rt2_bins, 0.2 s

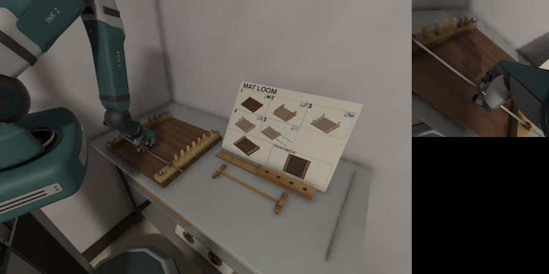R 314 222 44, -17 9 -98, 91 40 -12, 0, tips 18 37 107, 19 50 108, 7 45 63. Base. Camera 228 -439 526, 41 71 -57, 85 -52 -4

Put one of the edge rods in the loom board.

0 127 131 128 128 131 127 255 128 128 128 128 128 128 128 128 128 128 128 128
